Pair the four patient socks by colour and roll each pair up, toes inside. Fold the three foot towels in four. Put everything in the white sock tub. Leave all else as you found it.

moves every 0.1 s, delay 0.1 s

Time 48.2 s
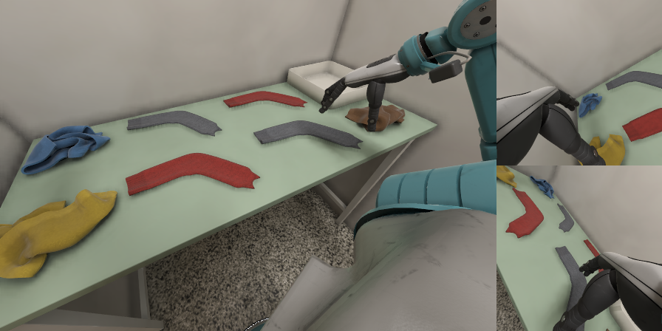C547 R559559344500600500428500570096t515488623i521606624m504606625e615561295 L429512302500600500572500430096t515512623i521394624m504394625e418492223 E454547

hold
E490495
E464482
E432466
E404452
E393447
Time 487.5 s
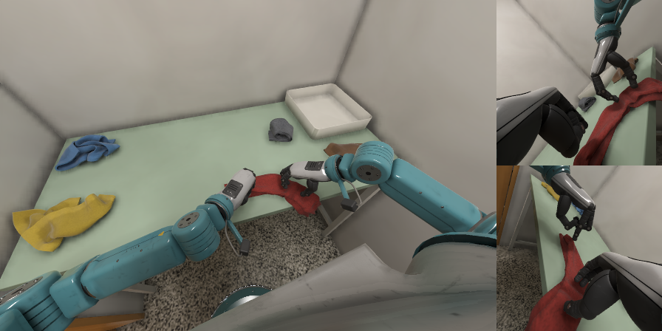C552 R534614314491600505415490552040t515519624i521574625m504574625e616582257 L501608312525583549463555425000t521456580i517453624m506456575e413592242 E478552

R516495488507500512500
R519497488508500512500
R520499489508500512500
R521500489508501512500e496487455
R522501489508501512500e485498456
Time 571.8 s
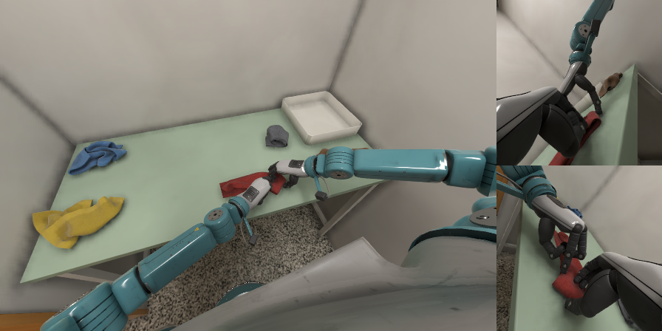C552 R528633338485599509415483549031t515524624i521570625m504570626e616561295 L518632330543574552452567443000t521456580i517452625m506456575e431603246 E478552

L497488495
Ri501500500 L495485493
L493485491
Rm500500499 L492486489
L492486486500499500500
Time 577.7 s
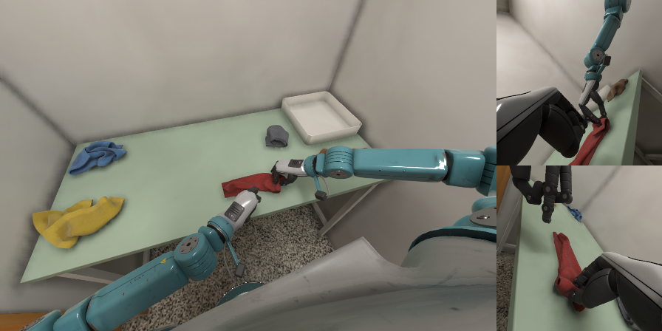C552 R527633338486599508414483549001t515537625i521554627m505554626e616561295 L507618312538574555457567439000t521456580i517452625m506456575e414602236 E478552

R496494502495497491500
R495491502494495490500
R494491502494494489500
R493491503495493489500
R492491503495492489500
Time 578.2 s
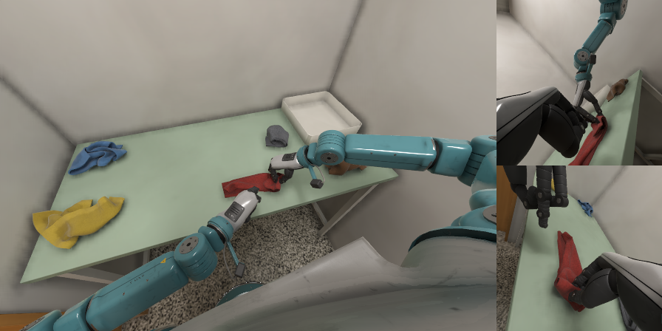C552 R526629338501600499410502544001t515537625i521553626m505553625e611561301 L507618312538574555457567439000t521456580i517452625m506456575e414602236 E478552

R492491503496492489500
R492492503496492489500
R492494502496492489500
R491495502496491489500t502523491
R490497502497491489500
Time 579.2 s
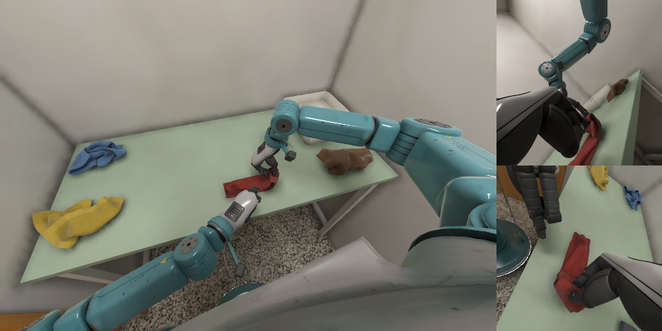C552 R519624340543590493411543513001t515537625i521553626m504552625e587566318 L507618312538574555457567439000t521456580i517452625m506456575e414602236 E478552

R493500500499494493500
R495500500500496495500
hold
hold
hold
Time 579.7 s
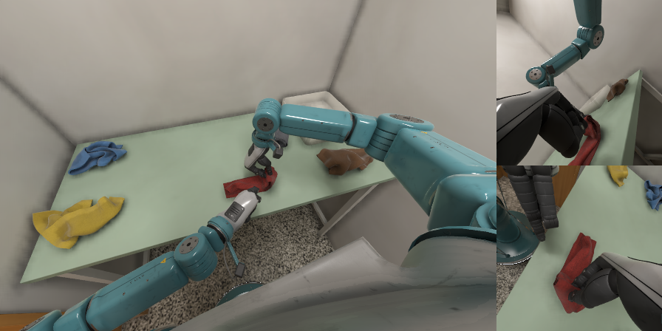C552 R516623340553585497415553505001t515537625i521553626m504552625e578566321 L507618312538574555457567439000t521456580i517452625m506456575e414602236 E478552

hold
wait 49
R497501500500498497500
R495501499500496494500
R491501498500493491500
R489502498500492489500
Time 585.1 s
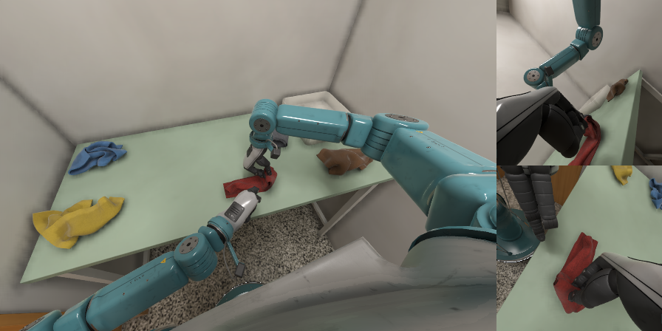C552 R515624340556583498417556503001t515537625i521553626m504552625e576566322 L507618312538574555457567439000t521456580i517452625m506456575e414602236 E478552

R487503497500491489500
R487503496500491491500
R488504495500491494500
R489505495500492497500
R489506496500494500500
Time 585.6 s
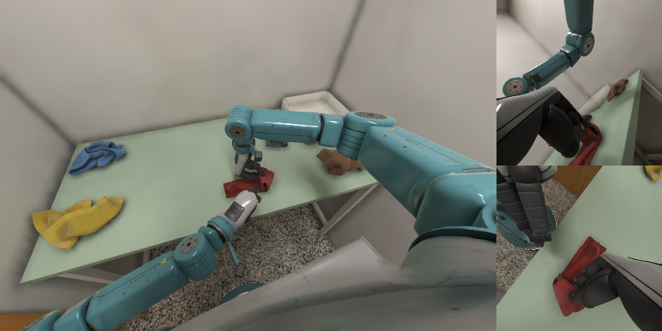C552 R509625339569572508428569491001t515537625i521553626m504552625e562566324 L507618312538574555457567439000t521456580i517452625m506456575e414602236 E478552

R490507497500495500500
R493506498500496500500
R495504498
hold
R499501499
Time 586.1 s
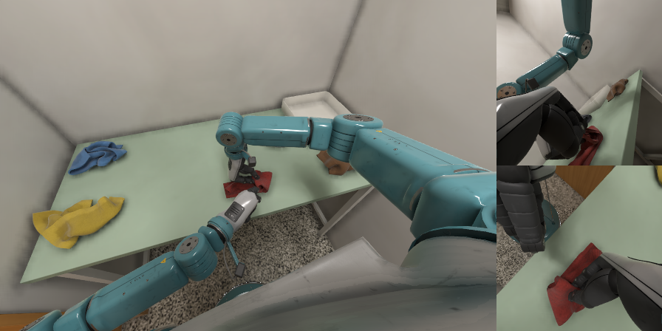C552 R505627338568572514430570485000t515537625i521553626m504552625e557568324 L507618312538574555457567439000t521456580i517452625m506456575e414602236 E478552

R500501500
hold
hold
hold
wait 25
R500499500500500503500
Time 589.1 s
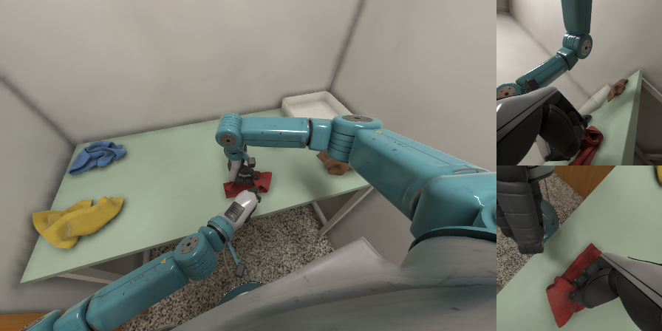C552 R505628337568572514430570485000t515537625i521553626m504552625e557568324 L507618312538574555457567439000t521456580i517452625m506456575e414602236 E478552

R500499500500500505500
R500499500499501508500
R499499500498501511500
R500499500497501514500
R500499500497501515500e525500497
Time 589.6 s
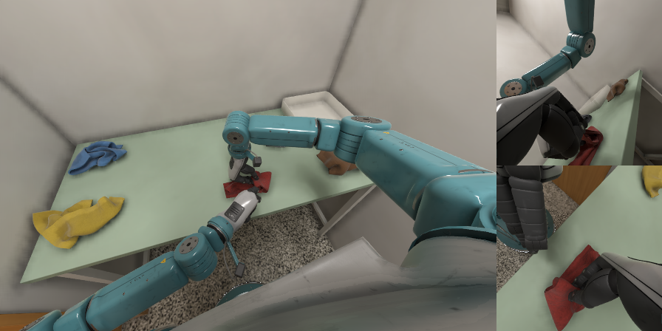C552 R504628337560579512422561485000t515537625i521553626m504552625e563569323 L507618312539574555457567439000t521456580i517452625m506456575e414602236 E478552

R500499500497501514500
R500499500498501513500
R500500500498501510500
R501500500499501507500
R500500500
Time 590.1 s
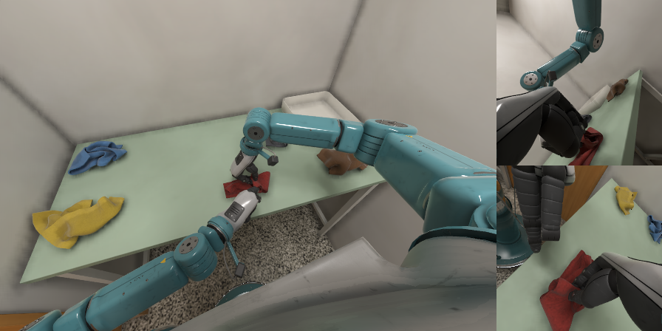C552 R503628337539592508410540484000t515537625i521553626m504552625e574569321 L507618312538574555457567439000t521456580i517452625m506456575e414602236 E478552

hold
hold
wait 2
R499500500t502522491
R498500500t501514494i499491496m500500498
R498500500499500500500t500498498i500506499m500510500
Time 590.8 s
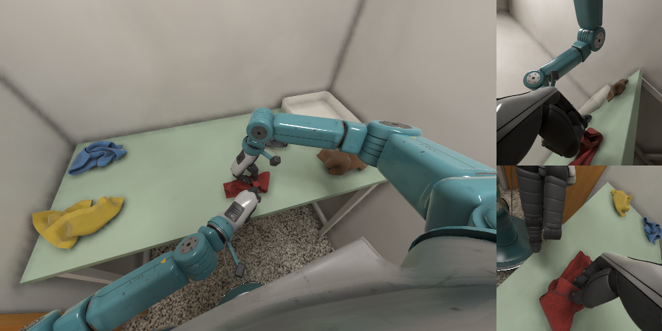C552 R503628337537593507409538484000t515537625i521553626m504552625e575569321 L507618312538574555457567439000t521456580i517452625m506456575e414602236 E478552

R498500499t500487500i500516500m500515500
R497500499t500485500i500518499m500516500
Rt500487500i500513499m500510500
R498501500t500495500i500504499
R498501500
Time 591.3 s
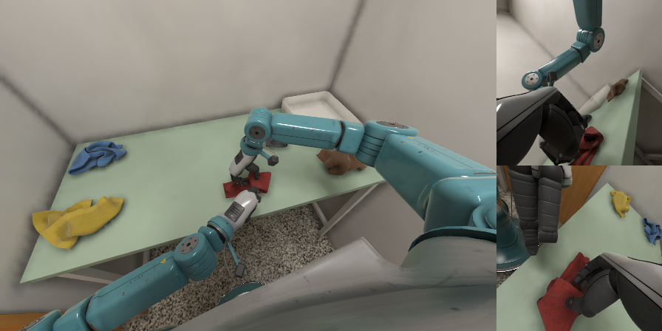C552 R502628337537593506409537484031t515524624i521571625m504570625e574570321 L507618312538574555457567439000t521456580i517452625m506456575e414602236 E478552

R497500499
R497500499t500501500
R497500500
R498500500
hold
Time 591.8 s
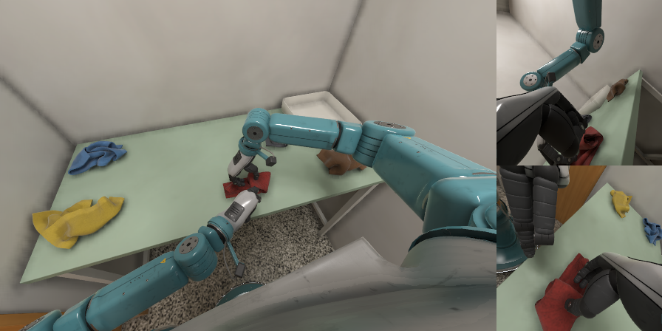C552 R500628337537593506409537484033t515523624i521571625m504571625e573570321 L507618312538574555457567439000t521456580i517452625m506456575e414602236 E478552

hold
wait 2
R500498500499500501500
R499494500
R499489500500500502500m500499500
R500486500500501504500
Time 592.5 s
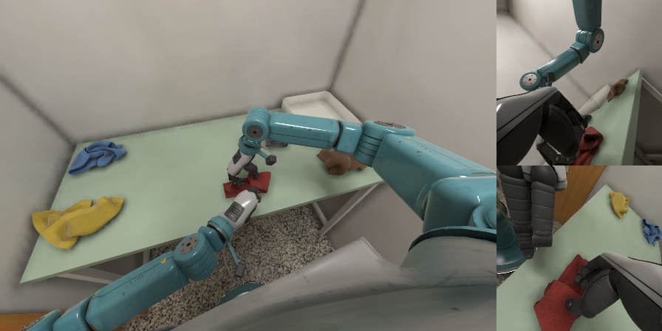C552 R500627336536593506408536484032t515523624i521571625m504571625e573570321 L507618312538574555457567439000t521456580i517452625m506456575e414602236 E478552

R501486500499502505500
R502486500499502506500
R504487500499503508500
R507488500499505509500
R511489501499508511500
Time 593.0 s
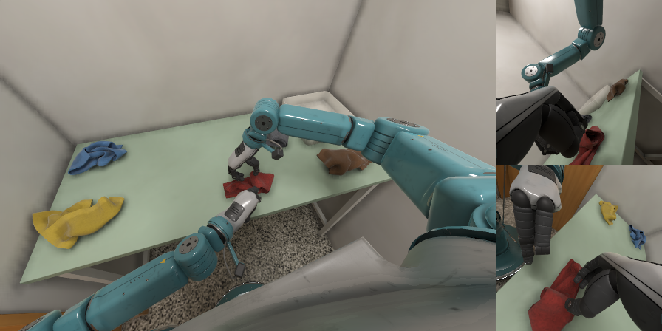C552 R500619336527596504405527487032t515523624i521571625m504570625e579568320 L507618312539574555457567439000t521456580i517452625m506456575e414602236 E478552

R514490503500510512500
R515492503499510512500
R515494502499510512500
R513497502500509510500
R510498501500506507500
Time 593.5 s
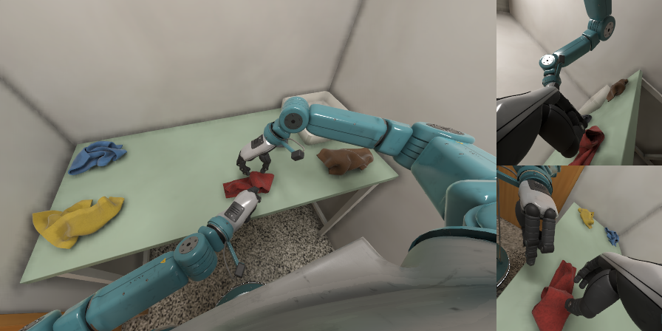C552 R506615337506600500400506503032t515523624i521571625m504570625e594566313 L507618312539574555457567439000t521456580i517452625m506456575e414602236 E478552

hold
R501500500
hold
R500500500500501500500
R500500500
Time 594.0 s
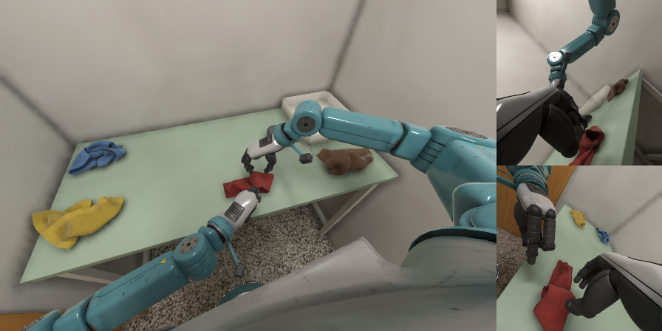C552 R509614337500600500400500508032t515523624i521571625m504570625e599565310 L507618312538574555457567439000t521456580i517452625m506456575e414602236 E478552

R500500500500500500500
R502501500500500501500
R505503501500502503500
R510505502501505505500
R514507503502507507500
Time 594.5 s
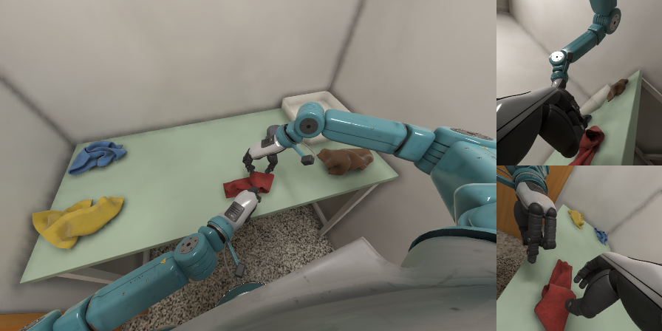C552 R510615338497600500401497511032t515523624i521571625m504570625e601565309 L507618312539574555457567439000t521456580i517452625m506456575e414602236 E478552

R516510503502507509500
R516512502501507509500
R513514502501506507500
R508515501
R505516500500501501500
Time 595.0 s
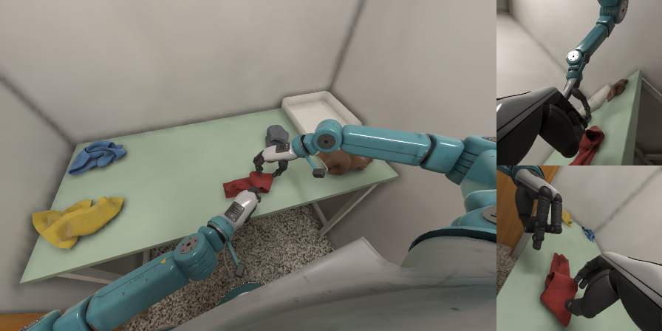C552 R517621339484599504404483522032t515523624i521571625m504570625e610563301 L507618312539574555457567439000t521456580i517452625m506456575e414602236 E478552

R503517500
R502518500
R501518499
R500516499
R500512500
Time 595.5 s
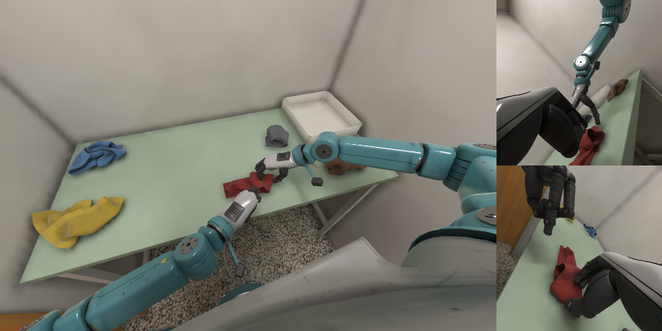C552 R518630339483599503404483522032t515523624i521571625m504570625e609566300 L507618312538574555457567439000t521456580i517452625m506456575e414602236 E478552

R500507500
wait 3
R500501500i500499500
Ri500499501
R500501500
R500501500
R500502500
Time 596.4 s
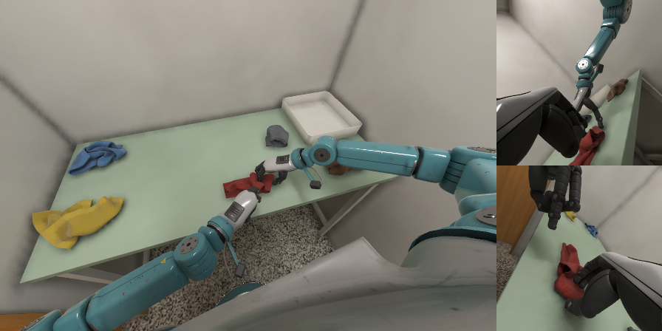C552 R518633339483599504404483522032t515523624i521570626m504570625e609568300 L507618312538574555457567439000t521456580i517452625m506456575e414602236 E478552

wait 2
R500501500
hold
R500502500
Ri500500499
hold
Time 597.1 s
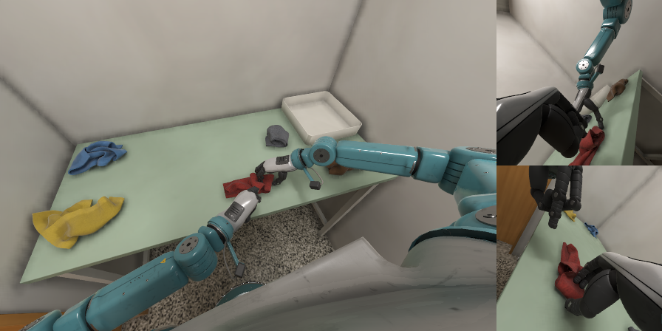C552 R518633339483598504404483522032t515523624i521570626m504570625e609568300 L507618312538574555457567439000t521456580i517452625m506456575e414602236 E478552

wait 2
Rt500502500i500498500m500498500
R500501500t500504500i500496500m500496500
Rt500504500
R500502500t500504500i500496500m500496500
Rt500504500i500496500m500496500
Ri500496500m500496500
